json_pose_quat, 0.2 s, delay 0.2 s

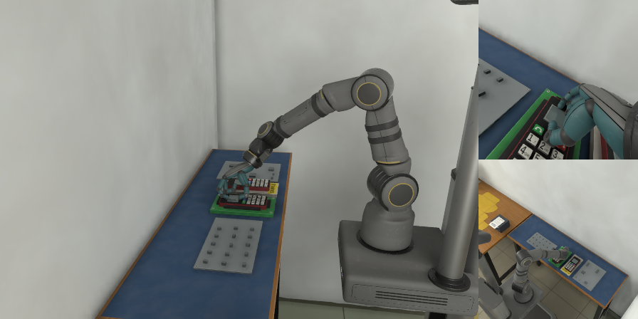R 484 -9 24, -5 38 -92, 100 3 -4, 16, tips 13 19 91, 14 58 92, 5 37 58. Base. Camera 277 1026 538, 17 -92 -35, -98 -18 0
{"arm": {"position": [0.484, -0.009, 0.024], "rotation": [0.153, -0.686, -0.701, -0.120], "gripper": 0.016, "thumb": [0.013, 0.019, 0.091], "index": [0.014, 0.058, 0.092], "middle": [0.005, 0.037, 0.058]}, "base": [0.000, 0.000, 0.000]}

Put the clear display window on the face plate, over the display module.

{"arm": {"position": [0.484, -0.008, 0.023], "rotation": [0.153, -0.686, -0.701, -0.119], "gripper": 0.020, "thumb": [0.014, 0.015, 0.091], "index": [0.014, 0.061, 0.092]}}
